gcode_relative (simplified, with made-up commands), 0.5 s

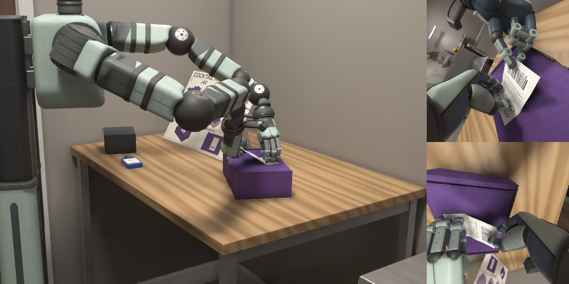R 524 7 879, 60 72 -35, -50 -1 -87, 0, tips 14 32 104, 15 44 104, 5 38 53, -8 36 47. L 595 7 852, 6 -3 -100, -1 100 -3, 25, tips 13 -23 103, 18 -60 105, 4 -61 105, -10 -64 102. Base. Camera 105 -1508 1307, 21 95 -25, 98 -21 1

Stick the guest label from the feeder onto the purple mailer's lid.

T1 G91 G1 X-5.7 Y0.6 Z1.4 A0.0 B0.0 C0.0 S18.7
T1 M100 (thumb) -1.1 -14.2 0.2
T1 M100 (index) -3.0 20.6 -0.2
T1 M100 (middle) 0.0 -1.0 6.1
T1 M100 (ring) 0.0 -1.5 4.7
T2 G91 G1 X0.0 Y0.0 Z0.0 A0.0 B0.0 C0.0 S31.5
T2 M100 (thumb) 0.0 5.0 0.4
T2 M100 (index) 0.1 -2.0 0.1
T2 M100 (middle) 0.0 -1.2 0.2
